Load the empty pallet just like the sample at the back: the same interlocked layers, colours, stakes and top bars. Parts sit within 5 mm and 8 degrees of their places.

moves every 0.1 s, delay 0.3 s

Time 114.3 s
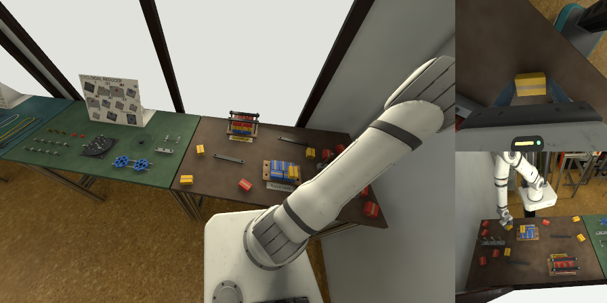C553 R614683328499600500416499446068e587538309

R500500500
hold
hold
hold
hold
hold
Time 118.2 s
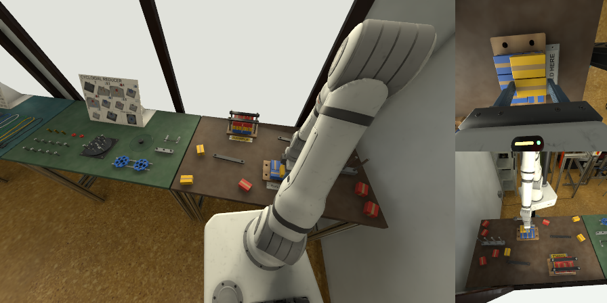C553 R573671349500600499483499401067e556528315

R495478500500498500509
R476473498500490500500
R455476497500482500500
R439483497500476500500
R434491496500474500500
R432498496500472501500
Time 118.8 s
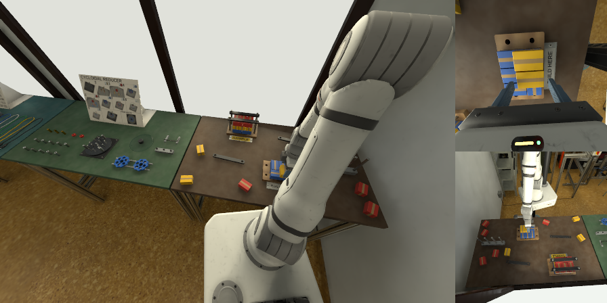C553 R569665349500600499489499401076e551524309

R431501497500472501500
R431502496500472501500
R431503495500473501500
R431505495500473501500
R431507496500472501500
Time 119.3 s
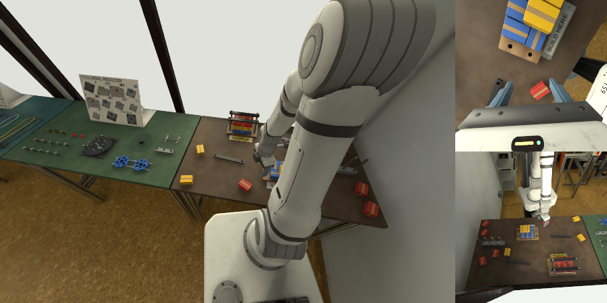C553 R536660347501600499534499406076e535520302

R431508497499472501500
R432509496499473501500
R432510496500473501500
R431510496500473502500
R431511496499473501500
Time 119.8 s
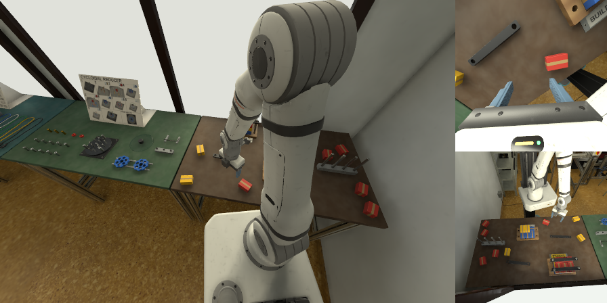C553 R502663345502600500574499433076e520522305

R432513496499473501500
R435515496500474501500
R439515496500475501500
R453514497500481501500
R468512499500487501500
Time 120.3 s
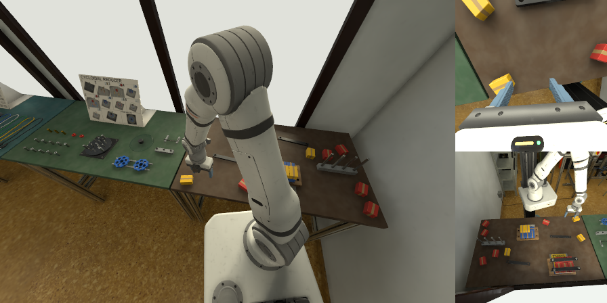C553 R467668343502600499597498474076e499530308

R484509500
R493505500500497501500
hold
hold
hold
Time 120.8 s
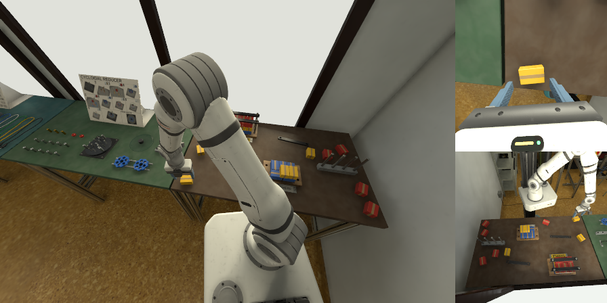C553 R446674341501600500600499504076e486538310

R502507503
R503515506500499500500
R502520505
R500520502500499500492
R500515500
